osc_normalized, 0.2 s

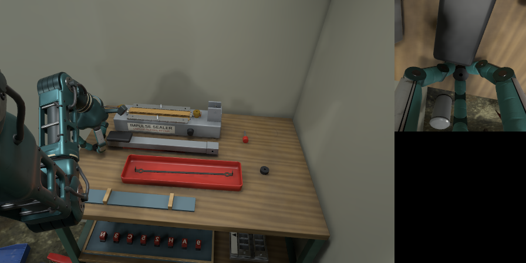R 523 73 15, 0 0 -100, -94 34 0, 20, tips 0 -18 153, 16 9 152, -16 9 152. Base. Camera -88 -204 574, 78 -3 -63, 0 -100 4

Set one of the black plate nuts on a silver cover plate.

[-0.001, -0.001, 0.046, 0.000, 0.000, 0.000, 0.94, 0.000, 0.000, 0.000, 0.000, 0.000, 0.000, 0.000, 0.000, 0.000, 0.000, 0.000, 0.000]
